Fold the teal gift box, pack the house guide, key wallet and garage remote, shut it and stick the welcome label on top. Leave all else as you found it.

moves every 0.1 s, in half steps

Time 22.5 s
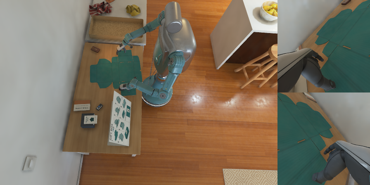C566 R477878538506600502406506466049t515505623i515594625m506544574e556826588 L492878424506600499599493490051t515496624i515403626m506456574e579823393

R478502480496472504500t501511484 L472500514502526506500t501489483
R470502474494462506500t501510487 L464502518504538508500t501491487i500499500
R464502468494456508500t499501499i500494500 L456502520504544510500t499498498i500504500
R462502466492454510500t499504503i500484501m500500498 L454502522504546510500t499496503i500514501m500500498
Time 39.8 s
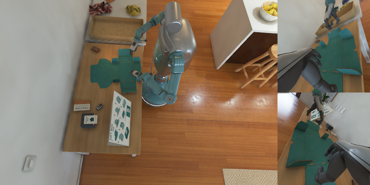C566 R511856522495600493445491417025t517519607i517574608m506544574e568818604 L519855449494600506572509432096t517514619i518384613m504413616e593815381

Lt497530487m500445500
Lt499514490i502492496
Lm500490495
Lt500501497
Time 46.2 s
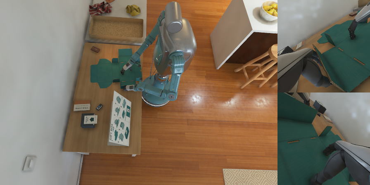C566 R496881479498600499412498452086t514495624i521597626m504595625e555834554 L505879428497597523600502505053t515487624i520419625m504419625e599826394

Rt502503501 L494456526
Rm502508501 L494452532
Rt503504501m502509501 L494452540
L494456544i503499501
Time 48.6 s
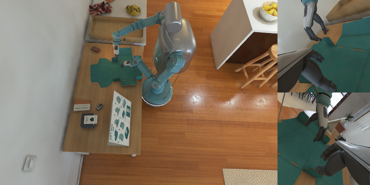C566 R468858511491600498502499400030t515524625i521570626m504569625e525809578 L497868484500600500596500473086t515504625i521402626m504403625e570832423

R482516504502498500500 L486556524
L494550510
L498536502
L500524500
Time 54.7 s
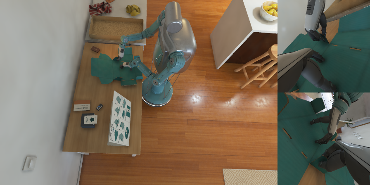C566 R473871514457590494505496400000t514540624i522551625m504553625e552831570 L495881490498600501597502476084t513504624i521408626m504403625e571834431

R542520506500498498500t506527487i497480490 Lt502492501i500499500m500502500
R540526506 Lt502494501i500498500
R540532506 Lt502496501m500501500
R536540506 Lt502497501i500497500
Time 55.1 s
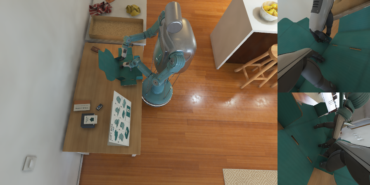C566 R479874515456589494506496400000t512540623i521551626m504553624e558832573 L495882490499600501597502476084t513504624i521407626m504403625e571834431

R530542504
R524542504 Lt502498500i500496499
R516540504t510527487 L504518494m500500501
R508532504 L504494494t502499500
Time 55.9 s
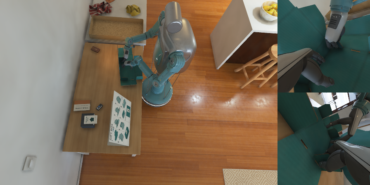C566 R484879515457590493506496400000t513540623i521552626m504552624e563833574 L500870486499600500597501476059t515486626i521415627m504409625e571834427

Ri498478489m501492497 L556416458496508504500t500504499i500498499m500503500
L556434456488524512500t500501499i501502499m500508500
L548462458478538522500t500492499i500510499m500512500
L542484462472550528500t500491500i500511500m500512500
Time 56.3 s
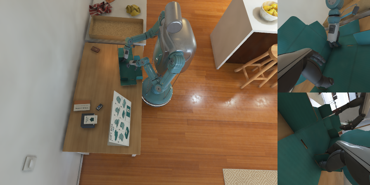C566 R483879515457590493506496400000t514540623i521552626m504553624e563833574 L510857476486599491589509456055t515488624i521418625m504418625e577833414

L540496462472556532500t500490500i500512500m500512500
L538500462472558534500t500490500i500511500m500511500
L538500460470558534500t500496499i500504499m500502499
L538500460470558534500t501486497i500509498m500505499
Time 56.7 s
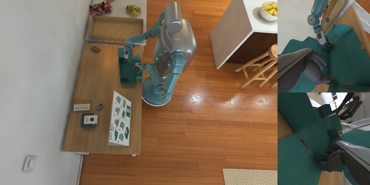C566 R483879515457590493506496400000t514541623i521552626m504553624e563833574 L518856468455588483559515421035t515478624i521429625m504428625e584825394

L538500460472558532500t500498500i500501500m500502500
Rt510527487 L538506462474554530500t500495499i500503500e523432422
L534512464476546526500t501487497i500509498m500506499
L526518474486528516500t499503501i500499501m500500501
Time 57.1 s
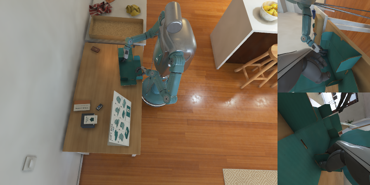C566 R483879515457590493506496400000t514540623i521552626m504553624e563833574 L525857460432573489523507403016t516466622i521437624m504433624e590811378

L518522486494512506500m500499501
L510516494498504502500t499509502
hold
Li500499500
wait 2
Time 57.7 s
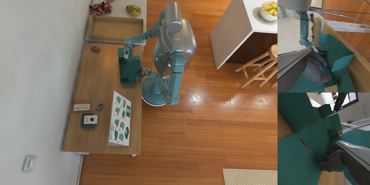C566 R483879515457590493506496400000t514540623i521552626m504553624e563833574 L527860459431572490520506402030t515476624i521431626m504431626e592809376

hold
hold
L496502500
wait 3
Le510506504
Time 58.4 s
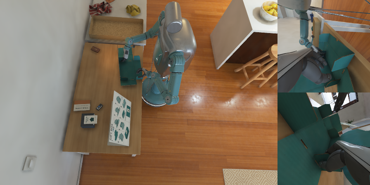C566 R483879515457590493506496400000t514540623i521552626m504553624e563833574 L526860459431572490520506402030t515476624i521431626m504431626e592809376

L500500502e532518514
Rt511527487i498477488m500493497 L500500502e550528524
Le556530530
Le556530534
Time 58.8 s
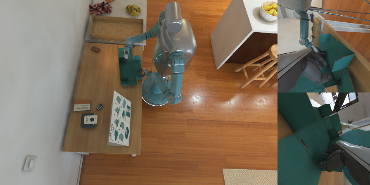C566 R483879515457590493506496400000t514540624i521552626m504553624e563833574 L526860459431572490520506402030t515476624i521431626m504431626e601814380

Le556530538
Le556528544
Le554528550
Le554528556
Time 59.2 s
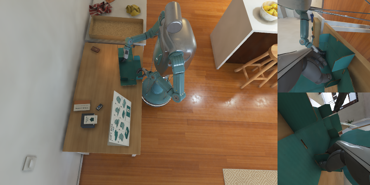C566 R483879515457590493506496400000t514540624i521552626m504553624e563833574 L526860459431572491520507402030t515476624i521431626m504431626e613820389

Le552528562
Le551526568
Le549524576
Le545522586
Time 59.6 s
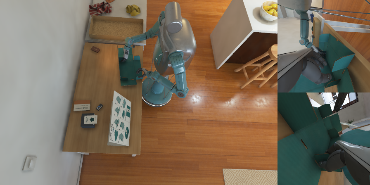C566 R483879515457590493506496400000t514540624i521552626m504553624e563833574 L526860459431572491520507402030t515476624i521431626m504431626e623825403

Le535516576
hold
hold
hold
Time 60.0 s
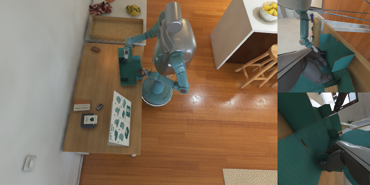C566 R483879515457590493506496400000t514540624i521552626m504553624e563833574 L526860459431572490520506402030t515476624i521431626m504431626e628827412

hold
L498512502500502500500
L498528502500504500500t500497500i500503500m500504500
L500540502t500495500i500506500m500506500e498500496
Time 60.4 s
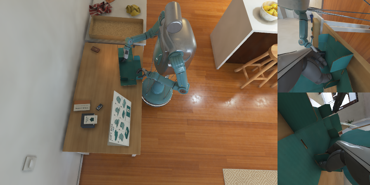C566 R483879515457590493506496400000t514540624i521552626m504553624e563833574 L526862459431572491519506402029t515475624i521431626m504432626e627827411

L500544502t500495500e500500502
L500530502t500498499i500502499m500502499
Lt501491498i500506498m500504498
Lt500499500i500501500m500501500
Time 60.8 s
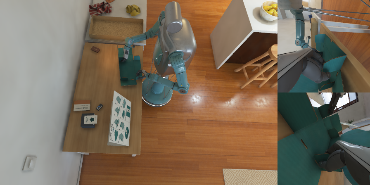C566 R483879515457590493506496400000t514540624i521552626m504553624e563833574 L526869460431572491519506402017t515469623i521437625m504437625e627827411

Lt500495499i500504500m500502500
Lt499502501i500499501m500500501
Lt500499501i500503500m500504500
Lt500499501i500503500m500504500
Lt500496500i500504500m500505500
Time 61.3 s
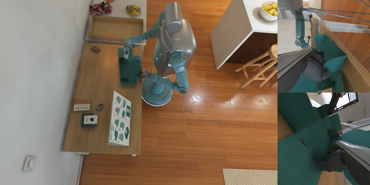C566 R483879515457590493506496400000t514540624i521552626m504553624e563833574 L526868460431572491519506402011t515467624i521441625m504441625e627827411

Lt500495500i500504500m500505500
Lt500496500i500504500m500505500
Lt500496500i500504500m500505500
Lt500499500i500504500m500502500
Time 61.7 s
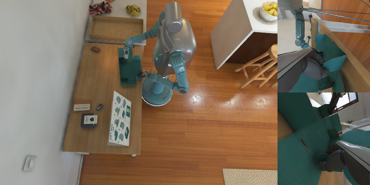C566 R483879515457590493506496400000t514540624i521552626m504553624e563833574 L526868460431572491519506402002t515463625i521446625m504446626e627827411

Lt500497499i500502500
Lt501486495i499507497m500504497
Lt503476490i499513494m500508496
Lt503473487i499515492m500510495
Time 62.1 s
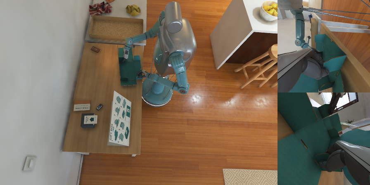C566 R483879515457590493506496400000t514540624i521552626m504553624e563833574 L526868460431572491519506402000t515460624i522448625m504447625e627827411

Rt512527487i498476488m501494498
Lt503474488i496515493m501510495
Lt503473488i494514493
hold
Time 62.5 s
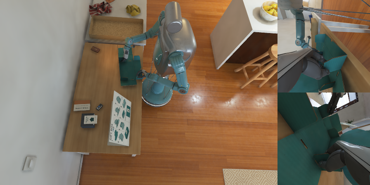C566 R483879515457590493506496400000t515540624i521552626m504553625e562833574 L526868460430571492519507402000t516461624i528450624m504448625e627827411

L498502500
L492506500500500488500
L480510500502500476500
L468508496504500460500t503472487i493514492
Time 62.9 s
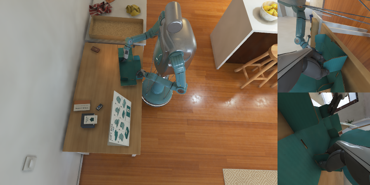C566 R483879515456590494506496400000t515540624i521552626m504553625e562833574 L524868460439579493519506402000t515461624i526450624m504448625e623829412

L458508492506500448500
L448510490508500440500i496513493
L444510488508500438500t506473488i501515493e358520507
L446514490506500450500e380508511
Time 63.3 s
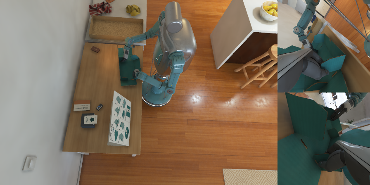C566 R483879515457590494506496400000t515540624i521552626m504553625e562833574 L516869459476597497521503402000t513460624i520449624m503447626e598835413

L452520492504500464500e410498511
L458524492502500474500e428494511
L460528494502500478500
L464534494502500480500
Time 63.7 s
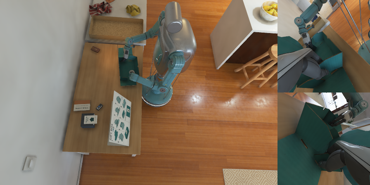C566 R483879515457590494506496400000t515540624i521552626m504553625e562833574 L509873458496600500521501402000t513460624i519449624m503447626e581834415

Ri498476487 L468538494502500480500t505475489m501511494
L472538496502500482500
R502514502502500500500 L478536498502500484500
R504512504504500522500 L486524498502500490500
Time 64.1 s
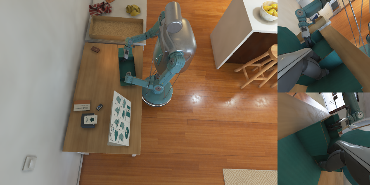C566 R483879515454589494506497400000t515540624i521552626m504553625e563833574 L505880457509600502521500402000t514461624i519449624m503447626e571832418

R506510508506500544500
R508514506504500554500e572508511 Lt503474488
R508516502498500552500e562504512
R504518502498500534500m500492496e536500510
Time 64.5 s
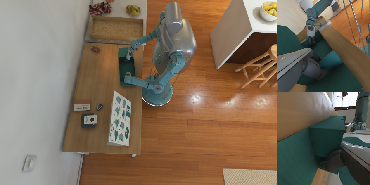C566 R484879516425566495507499400000t515540624i521551625m504553626e576835577 L504880457510599502520500402000t514461624i519449624m503447626e570831418

R502520504e510498504
Re502500500
Rt503528487i498481491m501491495
hold
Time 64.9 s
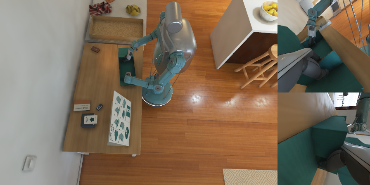C566 R484880516424565495506500400000t514540624i522551626m505553625e577835577 L504880457510599502521500402000t514461624i519449624m503447626e570831418

Lt502474488
R500518502
Lt502477490m502509495
L498504498t501489497i501506498m501504498
L496500498t500501500i500499500m499500500
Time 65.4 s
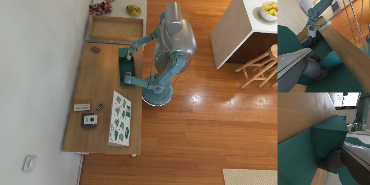C566 R484880516424565495506500400000t514539624i522551625m505553625e577835577 L504880457510599502521500402000t513461624i520449624m504447626e570831418

Lm499499500
L498500498t500499500i499501500m500501500
L498478498t500499500i500501500m500500499
L498448498t500499499i500500499m500499499
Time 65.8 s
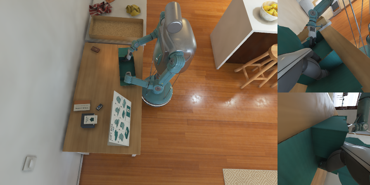C566 R484880516424565495506500400000t514539624i522551625m505552625e577835577 L504876457509600502521500402001t513463625i519447625m503446626e570831417

L498416494500496500500t500506499i500493500m500491500
L500396488502490502500t501513499i501485500m500486499
L500410470508472504500t501518500i501481500m501487499e522502486
L502444452514450506500t501518501i501479501m501486500e556514490
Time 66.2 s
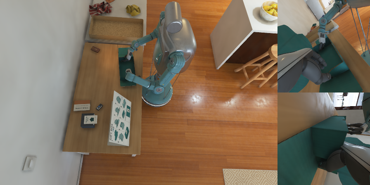C566 R484880516424565495506500400000t514539624i522550625m505553625e577835577 L504857453506600507535504406031t514477624i520430624m503432625e571831414

L504470440518434508500t501514501i501485501m501485501e582522493
L503480434518428510500e592522503
L505484434518426512500m500494500e594520519
L505486436518426512500t500501500e590516535
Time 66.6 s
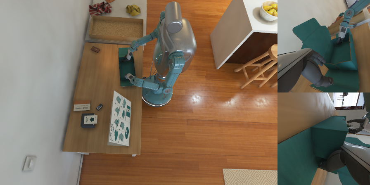C566 R484880516424565495506500400000t514539624i522550625m505553625e577835577 L505852439490598520576520439054t515488625i521419625m504419626e590835415

L505490436520428506500e576508523
L503496436524432498500e560500508
L500508440530442482500e532496490
L498522444536450468500e498498488
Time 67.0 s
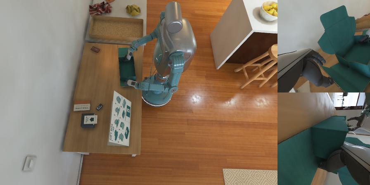C566 R484880516424565495506500400000t514539624i522550625m505553625e577835577 L506852427486593533597520485054t515488625i521419625m504418626e602836417

L498524454536460466500
L498520466530470472500
L498512480518484482500
L498506492506494492500
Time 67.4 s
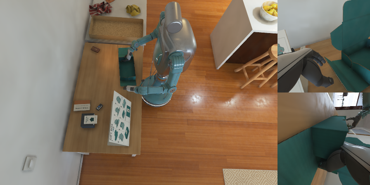C566 R484880516424565495506500400000t514539624i522550625m505553625e577835577 L506855421494588548600504505054t515488625i521419625m504418626e599836416

hold
hold
L500526498
L500550498498500500500
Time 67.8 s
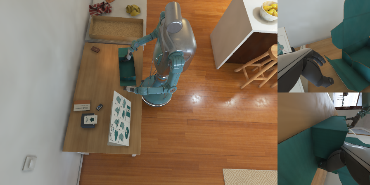C566 R484880516424565495506500400000t514539624i522550625m505553625e577835577 L506859420494588547600503506054t515488625i521419625m504418626e599836416

L498560522482500498500e518500508
L494558548466500496500e516502514
L492546556464500496500e508504518
L492532550470500498500e502502514
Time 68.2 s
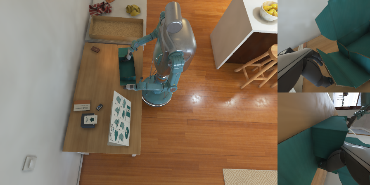C566 R484880516424565495506500400000t514539624i522550625m505553625e577835577 L505870429497596528600502505054t515488625i521419625m504418626e602836419

L494510544480508506500e508500502
L498492538490522518500e518496488
L502484532494544536500i501500500e534484454
L502482526494562552500e537468416
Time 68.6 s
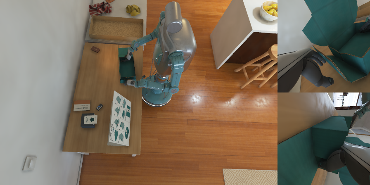C566 R484880516425566495506500400000t514539624i522550625m505553625e577835577 L505868436483596522596521481055t515488625i521418625m504418626e605835416

L500484520494562552500
L498484514494552544500
L496484512496546538500e487464424
L496486512496546538500e480472448
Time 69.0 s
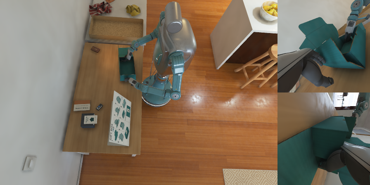C566 R484880516425566495506500400000t514539624i522550625m505553625e577835577 L504865439462588528571547447054t515488625i521420625m504418626e607827397

L492488518494548540500e474490476
L488486524494550544500e470512514
L486486532496552544500e462526536
L488494544500544544500
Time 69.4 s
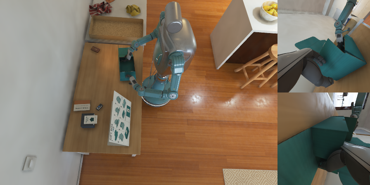C566 R484880516425565495506500400000t514539624i522550625m505553625e577835577 L501861445449575542530561427054t515488625i521420625m504418626e601828397

L488506560506530542500i500498500
L490516562504512532500
L492520554494496520500i500498500
L496526542470490512500
